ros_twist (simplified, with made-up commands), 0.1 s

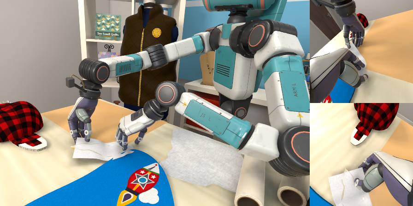R 618 197 809, -25 53 -81, 69 -49 -53, 30, tips 15 26 122, 21 70 123, 4 70 122, -13 70 119, -27 71 107. L 465 194 799, 0 -25 -97, -100 0 0, 22, tips 15 -29 122, 21 -66 123, 4 -66 123, -12 -67 119, -27 -69 108. Camera 481 741 1122, -15 -93 -32, -99 14 6

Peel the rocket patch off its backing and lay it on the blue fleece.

right_twist: {linear: {x: 0.000, y: 0.000, z: 0.000}, angular: {x: 0.00, y: 0.00, z: 0.00}}
right_gripper: {position: 0.030}
right_thumb: {thumb_x: 0.000, thumb_y: 0.000, thumb_z: 0.000}
right_index: {index_x: 0.000, index_y: -0.025, index_z: -0.005}
right_middle: {middle_x: 0.000, middle_y: 0.000, middle_z: 0.000}
right_ring: {ring_x: 0.001, ring_y: -0.016, ring_z: -0.001}
right_little: {little_x: 0.000, little_y: -0.019, little_z: 0.000}
left_twist: {linear: {x: 0.000, y: 0.000, z: 0.000}, angular: {x: 0.00, y: 0.00, z: 0.00}}
left_gripper: {position: 0.023}
left_thumb: {thumb_x: 0.000, thumb_y: 0.000, thumb_z: 0.000}
left_index: {index_x: 0.000, index_y: 0.000, index_z: 0.000}
left_middle: {middle_x: 0.000, middle_y: 0.000, middle_z: 0.000}
left_ring: {ring_x: 0.000, ring_y: 0.000, ring_z: 0.000}
left_little: {little_x: 0.000, little_y: 0.000, little_z: 0.000}
